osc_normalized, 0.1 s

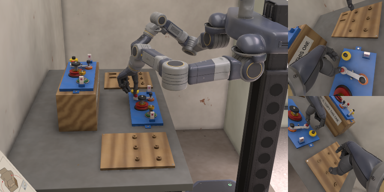R 446 -300 114, 0 0 -100, 91 42 0, 40, tips 15 9 124, 15 84 125, 7 44 74, -10 40 66, -21 39 60. L 503 -83 45, -14 0 -99, -69 71 10, 28, tips 15 -25 125, 24 -68 125, 6 -68 125, -10 -40 66, -21 -39 60. Base. Camera 588 1461 693, -9 -91 -40, -100 9 2

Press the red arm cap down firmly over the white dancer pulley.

[0.000, 0.000, 0.000, 0.000, 0.000, 0.000, 0.18, 0.000, 0.000, 0.000, 0.000, 0.000, 0.000, 0.000, 0.000, 0.000, 0.000, 0.000, 0.000, 0.000, 0.000, 0.000, -0.002, 0.000, -0.012, 0.000, 0.000, 0.000, 0.40, 0.000, 0.000, 0.000, 0.000, 0.000, 0.000, 0.000, 0.000, 0.000, 0.000, 0.000, 0.000, 0.000, 0.000, 0.000, 0.000, 0.000, 0.000]
